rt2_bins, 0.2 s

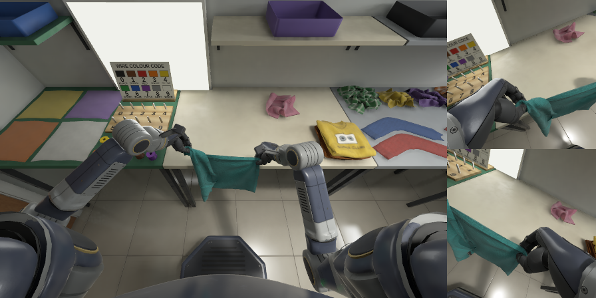R 428 -136 854, -8 26 -96, 100 0 -8, 0, tips 17 47 121, 21 59 126, 4 55 124, -13 53 122, -28 54 109. L 451 136 903, -8 -34 -94, -100 -1 9, 0, tips 15 -48 121, 21 -61 126, 4 -59 124, -12 -54 122, -28 -57 109. Base. Head 0 55. Camera 105 1 1409, 57 0 -82, 0 -100 0

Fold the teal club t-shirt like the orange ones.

0 128 129 125 128 128 128 255 128 128 128 128 128 128 128 128 128 128 128 128 128 128 128 128 129 125 128 128 128 255 128 128 128 128 128 128 128 128 128 128 128 128 128 128 128 128 128 128 128 128
